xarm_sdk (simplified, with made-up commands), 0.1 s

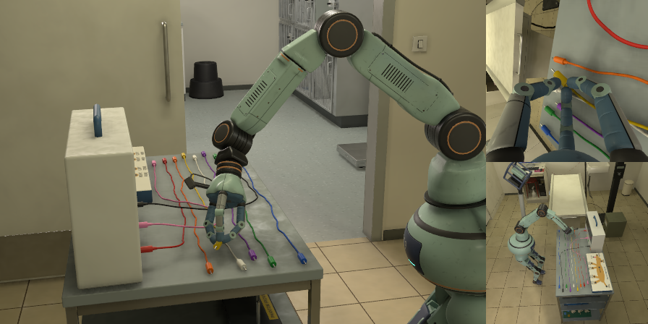R 530 208 43, 8 70 -71, -13 -70 -70, 7, tips 0 -19 147, 13 1 146, -3 1 142. Base. Camera 446 1472 621, 3 -95 -30, -100 -2 -1
arm.set_servo_cartesian([529.7, 208.5, 43.0, -135.4, 1.9, -8.4])
arm.set_gripper_position(44)
arm.move_thumb(0.0, -19.4, 146.6)
arm.move_index(12.6, 1.1, 146.4)
arm.move_middle(-2.9, 0.6, 142.0)
base.move(0.0, 0.0, 0.0)

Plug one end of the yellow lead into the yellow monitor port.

arm.set_servo_cartesian([529.7, 207.3, 51.2, -135.0, 2.9, -11.1])
arm.set_gripper_position(46)
arm.move_thumb(0.0, -18.9, 146.6)
arm.move_index(-2.5, -0.1, 139.7)
arm.move_middle(13.1, -1.5, 131.1)
base.move(0.0, -0.1, 0.0)
